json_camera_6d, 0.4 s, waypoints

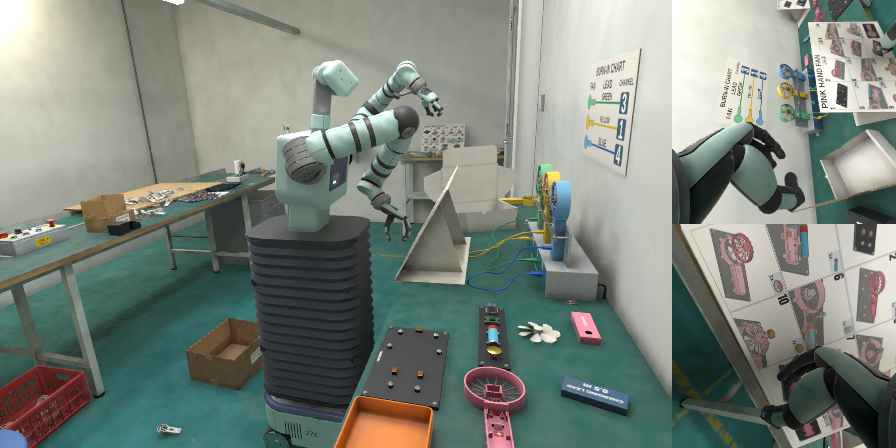R 201 46 1353, -6 99 -13, 95 2 -33, 35, tips 13 15 104, 18 63 105, 4 63 105. L 376 -402 1540, 44 79 42, -44 -21 87, 13, tips 14 -22 90, 14 -57 92, 6 -37 62. Base. Camera 485, -7 -96 -27
{"right": {"position": [0.201, 0.046, 1.353], "rotation": [0.319, 0.142, 0.937, 0.946, 0.018, -0.325], "gripper": 0.035, "thumb": [0.013, 0.015, 0.104], "index": [0.018, 0.063, 0.105], "middle": [0.004, 0.063, 0.105]}, "left": {"position": [0.376, -0.402, 1.540], "rotation": [-0.780, 0.571, -0.256, -0.442, -0.213, 0.872], "gripper": 0.013, "thumb": [0.014, -0.022, 0.090], "index": [0.014, -0.057, 0.092], "middle": [0.006, -0.037, 0.062]}, "base": [0.000, 0.000, 0.000]}

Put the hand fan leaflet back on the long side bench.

{"right": {"position": [0.204, 0.081, 1.362], "rotation": [0.319, 0.149, 0.936, 0.946, 0.019, -0.325], "gripper": 0.035, "thumb": [0.013, 0.015, 0.104], "index": [0.018, 0.064, 0.105], "middle": [0.004, 0.063, 0.105]}, "left": {"position": [0.376, -0.402, 1.540], "rotation": [-0.780, 0.571, -0.255, -0.441, -0.213, 0.872], "gripper": 0.013, "thumb": [0.014, -0.022, 0.090], "index": [0.015, -0.057, 0.092], "middle": [0.006, -0.037, 0.062]}, "base": [0.000, 0.000, 0.000]}
